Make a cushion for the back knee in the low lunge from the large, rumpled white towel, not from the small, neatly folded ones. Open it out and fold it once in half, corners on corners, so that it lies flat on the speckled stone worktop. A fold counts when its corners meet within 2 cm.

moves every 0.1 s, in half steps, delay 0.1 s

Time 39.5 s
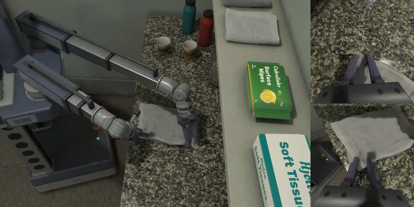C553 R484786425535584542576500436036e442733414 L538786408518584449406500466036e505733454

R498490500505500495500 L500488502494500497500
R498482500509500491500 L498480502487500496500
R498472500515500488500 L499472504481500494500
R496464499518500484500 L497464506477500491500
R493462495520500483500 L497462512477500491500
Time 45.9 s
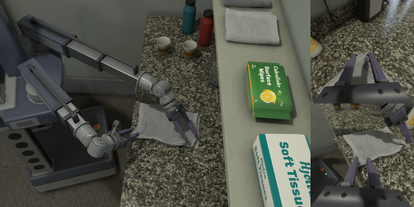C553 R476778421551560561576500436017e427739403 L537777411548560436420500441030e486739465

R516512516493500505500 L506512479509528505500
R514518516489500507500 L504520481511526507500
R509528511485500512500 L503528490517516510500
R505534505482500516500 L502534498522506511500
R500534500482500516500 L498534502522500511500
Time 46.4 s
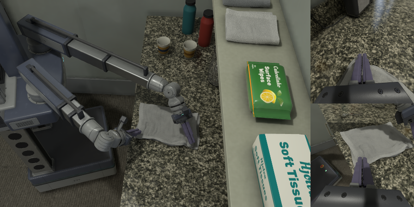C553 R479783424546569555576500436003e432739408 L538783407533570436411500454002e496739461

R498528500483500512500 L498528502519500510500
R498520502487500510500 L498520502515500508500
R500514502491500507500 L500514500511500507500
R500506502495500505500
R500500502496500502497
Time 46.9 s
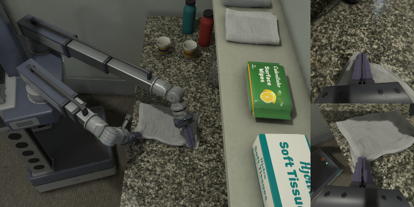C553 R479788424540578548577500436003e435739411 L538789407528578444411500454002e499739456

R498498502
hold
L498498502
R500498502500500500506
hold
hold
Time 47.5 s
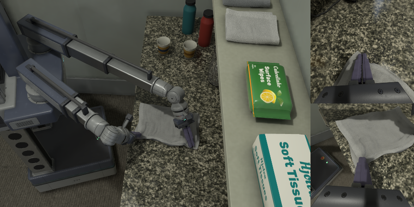C553 R479788424540578547576500436000e435739411 L538788407528578445411500454002e499739456

L500500502502500500500
R498500500
R498500502498500500500 L502500500
R496500502 L506498501
R495498505 L510498499
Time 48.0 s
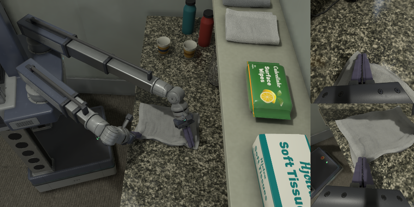C553 R479789424540579547576500436002e435739412 L538789407528579446411500454002e499739455

R495498505 L514498500
R493498507 L516498498
R493498507 L516498498
R493498507 L516498498
R493498505 L512498499
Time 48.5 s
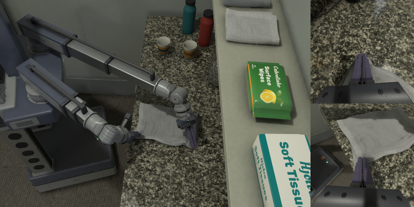C553 R477789425540579547576499436002e434739413 L541789406528579446411500454002e503739454

L508498501
hold
hold
hold
L500488500494500497500
L496478500487500494500
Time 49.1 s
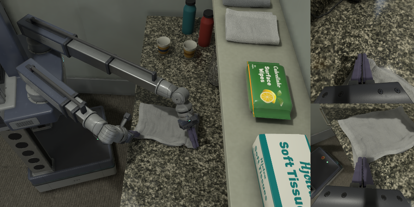C553 R477789425540579547576500436002e433739413 L543789406528578445411500454002e504739454

R500500502500500502500 L484472504483500492500
L471474508485500494500
R498500502 L467490508496500499500
R498500502498500500500 L473508507506500503500
L482518504513500506500
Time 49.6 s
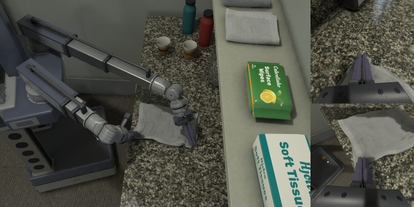C553 R477789425539579547576500436002e434739413 L537786407531574440411500454002e497739459

L492520503513500506500
L496516502511500507500
L500512500509500505500
hold
hold
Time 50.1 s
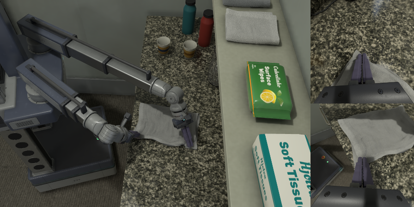C553 R477789425539579546576500436002e433739413 L536789407528580446411500454002e498739455

R500500502
hold
L500500502
hold
L504500501
R502500502 L508500501
L512500501
R504500501 L516500502
R504500501 L518500502
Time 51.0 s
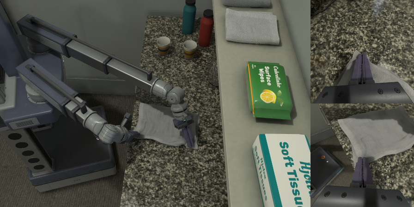C553 R477789425539579546576500436002e434739413 L538789407527580446411500454002e500739455

R506500501 L520500502
L520500502
R504500501 L520500502
L520500502
R502500502 L516500502
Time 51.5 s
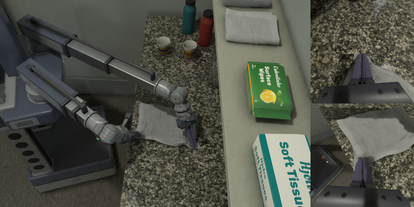C553 R478789425539579546576500435002e435739413 L541789407527580446411499454002e503739454

hold
hold
hold
L495492505496500497505
L483482506489500493513
R500500502 L477468509482500488500
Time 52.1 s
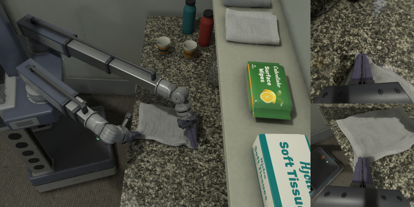C553 R478789425539579546576500436002e435739413 L540788407528578444411500455002e502739456

L481458510476500487526
L488458516476502489500
L490466519481502490526
L492474519487504494500
L490480517491504495514
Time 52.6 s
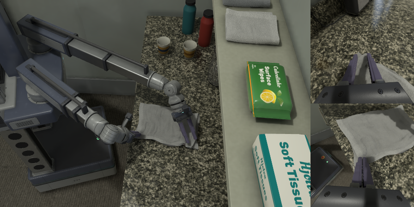C553 R478789425539579546576500436002e435739413 L537781410533566433410500456036e495739466

L494484513492504497500
L493488511494502497500
L497492508
hold
hold
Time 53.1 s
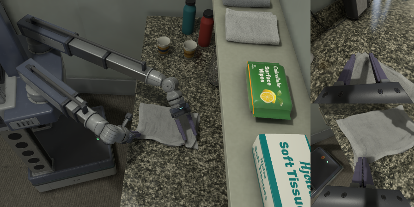C553 R478789425539579546576500436002e435739413 L536778412533562429410500457042e493739470

hold
L502500498500510500500
L503502494502520502504
L507506489504528501500
L504510487506532503506
L504518487510530503500
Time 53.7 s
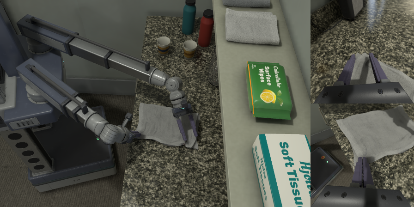C553 R478789425539579546576500436002e435739413 L537779411524564427405500469048e501739469

L503526492517524504500
L501530494521514504500
L500530498521506504500
L500524500517500504500
L500516502512500503500
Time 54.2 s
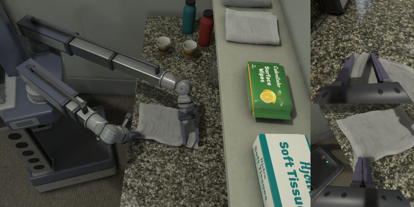C553 R478789425539579546576500436002e435739413 L537786409512574434401500483048e508739462

L500508502
hold
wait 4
R500500502 L498498502500500500460
R500500502498500502500 L496498500500500500460
L496498500500500500460
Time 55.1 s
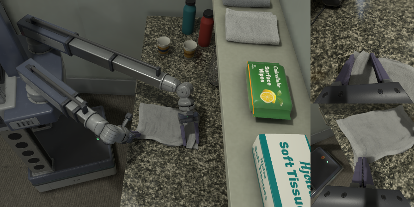C553 R478789425539579546576500436002e435739413 L537788409511577437401500483048e508739461

L496498500
R500500502 L496498502500500500490
L496498502500500500490
L496498500500500500490
L496498500500500500490
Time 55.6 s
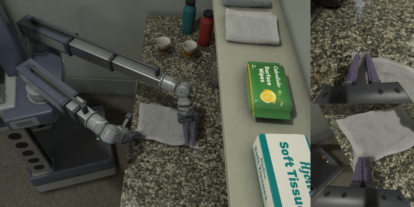C553 R478789425539580546576500436002e435739413 L536788409511577437401500483021e508739461

R500502502 L496498500500500500492
L496498502500500500495
hold
hold
hold
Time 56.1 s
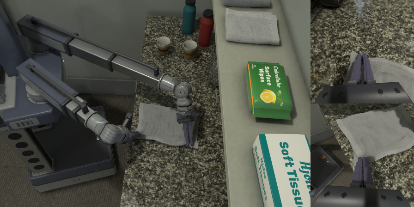C553 R478789425539580546576500436002e435739413 L535788409511577437401500483005e507739461

L500494500496496499500
L502488502492492499500
L506484501490486497500
L512484503490484497500
L516488500494484499500
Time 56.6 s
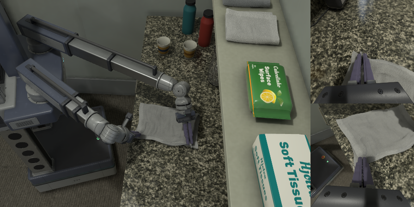C553 R478789425539580546576500436002e435739413 L536785409517574435403500476005e504739463

L516492500496486499500
L516496500498488500500
L512496501498490498500
hold
L506498501500498498500
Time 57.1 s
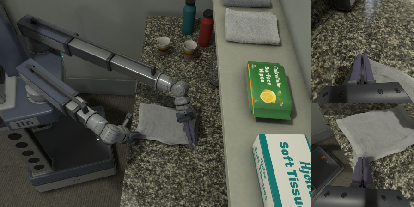C553 R478789425539580546576500436002e435739413 L538785408522572435405500468005e503739462

hold
hold
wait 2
L504498501500498498509
hold
L506498501
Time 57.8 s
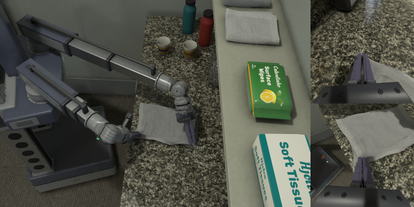C553 R478789425539580546576500436002e435739413 L538785408522573435405500468005e503739462

L510498501
L512500501500500500509
L512500501
L514500498
L514500498502498498500
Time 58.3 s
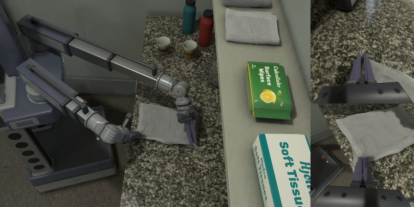C553 R478789425539580546576500435002e435739413 L540785408521573435405499468008e505739462

hold
L510498501500498498509
hold
hold
hold
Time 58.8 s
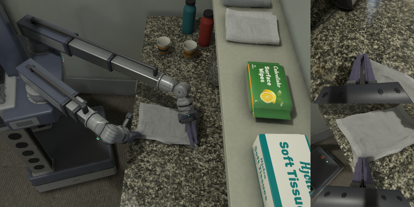C553 R479789425539580546576500435002e435739413 L540785408521574436405499468008e506739461

hold
L506496501500500498510
L506496501500500496503
L500496502498500498497
hold
L498496502
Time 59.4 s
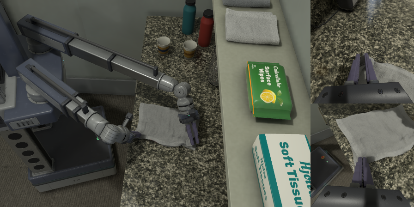C553 R478789425539580546576500435002e435739413 L541785408522573435405500467011e506739462

hold
L500496502
L500498502500500500497
hold
hold
hold
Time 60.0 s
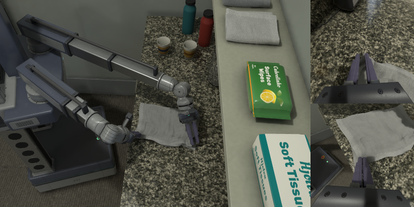C553 R478789425539580546576500435002e435739413 L541785408522573435406500467012e506739462

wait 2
R498490502505500495505 L498490502496500499507
R498476502513500490510 L499482504489500495521
R498460500520500483500 L495472509485500494500
R498448498524500479525 L491464511481500492527
R495448491524500479500 L486462518481498494500
